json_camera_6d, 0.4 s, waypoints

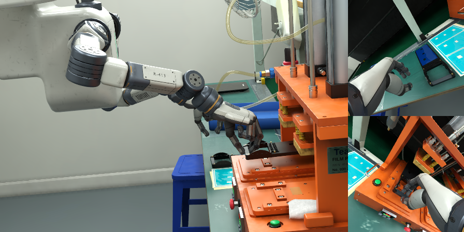R 183 82 1468, 23 94 24, 97 -22 -6, 6, tips 15 36 124, 23 58 125, 6 57 125, -10 43 56, -22 41 51. L 125 49 1925, 27 93 25, -96 29 -3, 20, tips 15 -29 124, 24 -64 125, 6 -64 125, -10 -40 67, -22 -39 60. Camera 630, -10 -96 -25
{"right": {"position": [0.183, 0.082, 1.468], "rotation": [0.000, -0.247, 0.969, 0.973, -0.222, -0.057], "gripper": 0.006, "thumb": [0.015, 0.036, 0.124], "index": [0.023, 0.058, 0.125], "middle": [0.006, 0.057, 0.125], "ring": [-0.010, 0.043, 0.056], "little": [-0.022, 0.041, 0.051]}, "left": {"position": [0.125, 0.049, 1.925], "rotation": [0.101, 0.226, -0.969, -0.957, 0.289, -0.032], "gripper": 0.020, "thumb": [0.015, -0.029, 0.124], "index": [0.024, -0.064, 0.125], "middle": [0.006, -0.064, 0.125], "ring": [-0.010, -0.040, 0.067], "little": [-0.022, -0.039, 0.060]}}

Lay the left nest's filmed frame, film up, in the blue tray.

{"right": {"position": [0.183, 0.082, 1.468], "rotation": [0.000, -0.247, 0.969, 0.973, -0.223, -0.057], "gripper": 0.000, "thumb": [0.016, 0.056, 0.116], "index": [0.022, 0.048, 0.121], "middle": [0.005, 0.046, 0.120], "ring": [-0.010, 0.043, 0.056], "little": [-0.022, 0.041, 0.051]}, "left": {"position": [0.121, 0.114, 1.856], "rotation": [0.009, 0.257, -0.966, -0.982, 0.184, 0.040], "gripper": 0.020, "thumb": [0.015, -0.029, 0.124], "index": [0.024, -0.064, 0.125], "middle": [0.006, -0.064, 0.125], "ring": [-0.011, -0.040, 0.066], "little": [-0.021, -0.039, 0.060]}}
